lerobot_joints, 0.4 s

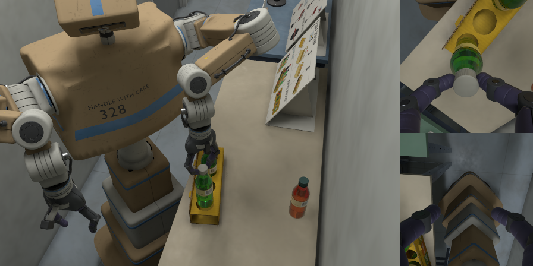R joints 143 38 -127 123 -68 32 -54, 328 -287 1095, 0 0 -100, -74 -67 0, 58, tips 0 -38 146, 0 37 147. L joints 117 6 -105 112 -68 19 105, 314 85 1023, 0 0 -100, 2 100 0, 21, tips 0 19 145, 0 -19 146. Torso joints 547. Base. Camera 933 -304 1916, -59 37 -72, 57 82 -5
{"right_j1.pos": 142.6, "right_j2.pos": 38.5, "right_j3.pos": -127.2, "right_j4.pos": 122.8, "right_j5.pos": -67.8, "right_j6.pos": 31.5, "right_j7.pos": -54.3, "right_grip.pos": 46, "right_thumb_x.pos": 0.0, "right_thumb_y.pos": -37.6, "right_thumb_z.pos": 145.9, "right_index_x.pos": 0.0, "right_index_y.pos": 36.6, "right_index_z.pos": 146.8, "left_j1.pos": 117.4, "left_j2.pos": 6.2, "left_j3.pos": -105.4, "left_j4.pos": 112.2, "left_j5.pos": -68.4, "left_j6.pos": 19.5, "left_j7.pos": 105.1, "left_grip.pos": 17, "left_thumb_x.pos": 0.0, "left_thumb_y.pos": 18.6, "left_thumb_z.pos": 145.1, "left_index_x.pos": 0.0, "left_index_y.pos": -19.0, "left_index_z.pos": 146.2, "t1.pos": 546.8, "forward.pos": 0.0, "left.pos": 0.0, "turn_left.pos": 0.0}

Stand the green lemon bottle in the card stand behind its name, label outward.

{"right_j1.pos": 142.5, "right_j2.pos": 38.5, "right_j3.pos": -127.2, "right_j4.pos": 122.8, "right_j5.pos": -67.8, "right_j6.pos": 31.5, "right_j7.pos": -54.4, "right_grip.pos": 46, "right_thumb_x.pos": 0.0, "right_thumb_y.pos": -37.5, "right_thumb_z.pos": 145.9, "right_index_x.pos": 0.0, "right_index_y.pos": 37.4, "right_index_z.pos": 146.8, "left_j1.pos": 115.8, "left_j2.pos": 6.3, "left_j3.pos": -105.8, "left_j4.pos": 114.1, "left_j5.pos": -67.9, "left_j6.pos": 17.2, "left_j7.pos": 106.5, "left_grip.pos": 5, "left_thumb_x.pos": 0.0, "left_thumb_y.pos": -6.7, "left_thumb_z.pos": 132.5, "left_index_x.pos": 0.0, "left_index_y.pos": 19.5, "left_index_z.pos": 124.5, "t1.pos": 546.9, "forward.pos": 0.1, "left.pos": -0.1, "turn_left.pos": 0.0}
